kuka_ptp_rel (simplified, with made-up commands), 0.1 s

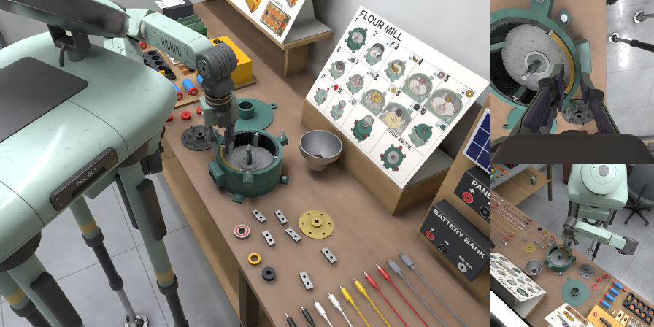R joints -49 116 48 142 43 91 -154, 391 -136 936, 0 0 -100, -76 64 0, 22. Torso joints 551. Base. Camera -224 -598 1651, 59 38 -71, 53 -85 0

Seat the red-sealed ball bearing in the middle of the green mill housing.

PTP_REL {A1 4.33, A2 0.25, A3 0.02, A4 -0.21, A5 -0.12, A6 -0.17, A7 0.38}
GRIP(54.0)
SET_torso({t1 2.2})
